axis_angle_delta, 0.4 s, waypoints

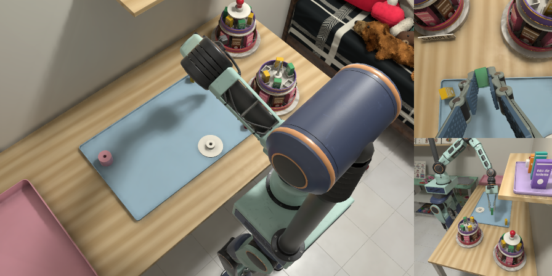R 550 -191 175, 11 -48 -87, -98 -20 -1, 18. Base. Camera -136 499 1374, 36 -34 -87, -66 -75 2

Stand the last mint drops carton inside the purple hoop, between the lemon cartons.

position: -7.6 -12.9 5.1; rotation: 0.02 -0.02 -1.00 1.5; gripper: 1.7
